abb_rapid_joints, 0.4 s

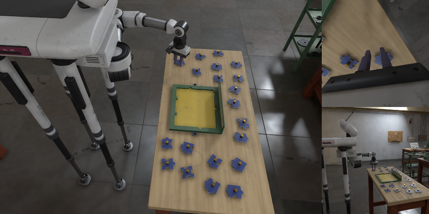R joints -108 96 84 127 81 91 99, 514 266 46, 0 0 -100, -88 47 0, 26. Torso joints 584. Base. Camera 510 -759 916, -6 62 -78, 100 9 0
MoveAbsJ [-107.9,95.9,83.8,126.6,81.5,91.5,99.1], vmax, fine, tool0;
g_MoveTo 25.9;
Set_torso [583.9];
Set_base [0.0,0.0,0.0];

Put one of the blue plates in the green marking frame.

MoveAbsJ [-107.9,95.2,84.3,119.9,82.6,92.4,112.8], vmax, fine, tool0;
Set_base [-0.2,0.1,0.0];
